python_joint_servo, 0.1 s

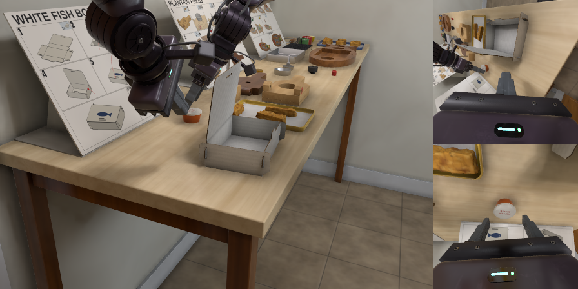R joints 45 49 -70 89 -42 -39 105, 568 -236 54, 47 -1 -88, 2 100 0, 72. L joints 69 37 -90 76 -54 28 123, 511 57 134, -15 -70 -70, 5 71 -71, 0. Torso joints 873. Base. Camera 337 664 342, 16 -90 -40, -98 -19 2
right.servo_j([0.788, 0.850, -1.215, 1.560, -0.736, -0.686, 1.826])
right.gripper.move(0.072)
left.servo_j([1.212, 0.649, -1.572, 1.320, -0.936, 0.495, 2.150])
left.gripper.move(0.000)
torso.move(0.873)
base.move(0.000, 0.000, 0.000)

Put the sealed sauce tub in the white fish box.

right.servo_j([0.754, 0.825, -1.246, 1.498, -0.640, -0.666, 1.762])
right.gripper.move(0.041)
